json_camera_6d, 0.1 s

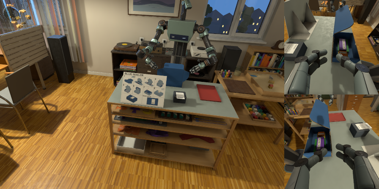R 159 -302 1839, 76 62 17, -23 50 -84, 21, tips 0 -20 145, 12 19 147, -12 19 147. L 532 -257 1791, -83 43 36, 11 -51 85, 22, tips 0 20 146, 12 -19 146, -12 -19 146. Base. Camera 1754, 3 -84 -54
{"right": {"position": [0.159, -0.302, 1.839], "rotation": [0.604, -0.601, -0.523, -0.227, 0.500, -0.836], "gripper": 0.021, "thumb": [0.000, -0.020, 0.145], "index": [0.012, 0.019, 0.147], "middle": [-0.012, 0.019, 0.147]}, "left": {"position": [0.532, -0.257, 1.791], "rotation": [-0.553, -0.743, -0.378, 0.108, -0.513, 0.851], "gripper": 0.022, "thumb": [0.000, 0.020, 0.146], "index": [0.012, -0.019, 0.146], "middle": [-0.012, -0.019, 0.146]}, "base": [0.000, 0.000, 0.000]}

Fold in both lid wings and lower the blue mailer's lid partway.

{"right": {"position": [0.159, -0.301, 1.839], "rotation": [0.603, -0.602, -0.523, -0.227, 0.499, -0.836], "gripper": 0.022, "thumb": [0.000, -0.020, 0.146], "index": [0.012, 0.019, 0.147], "middle": [-0.012, 0.019, 0.147]}, "left": {"position": [0.532, -0.254, 1.791], "rotation": [-0.553, -0.742, -0.378, 0.108, -0.514, 0.851], "gripper": 0.022, "thumb": [0.000, 0.020, 0.146], "index": [0.012, -0.019, 0.146], "middle": [-0.012, -0.019, 0.146]}, "base": [0.000, 0.000, 0.000]}
